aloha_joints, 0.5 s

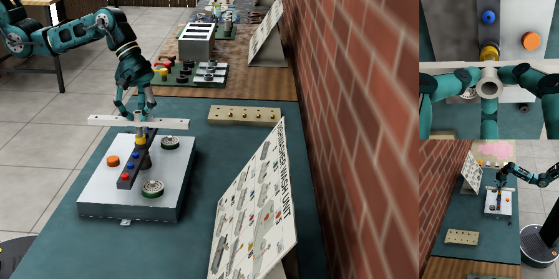R joints 36 25 85 -14 -74 -159, 468 -317 1011, 0 0 -100, -54 84 0, 21, tips 0 -18 151, 16 9 152, -16 9 152. Torso joints 840. Base. Camera 292 -1340 1504, 30 82 -49, 94 -35 0
[0.632, 0.443, 1.492, -0.247, -1.283, -2.778, 0.14, 0.000, -0.018, 0.151, 0.016, 0.009, 0.152, -0.016, 0.009, 0.152, 0.840, 0.000, 0.000, 0.000]

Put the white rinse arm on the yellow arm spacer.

[0.632, 0.427, 1.420, -0.255, -1.198, -2.755, 0.13, 0.000, 0.008, 0.136, -0.022, -0.008, 0.122, 0.023, -0.010, 0.120, 0.840, 0.000, 0.000, 0.000]
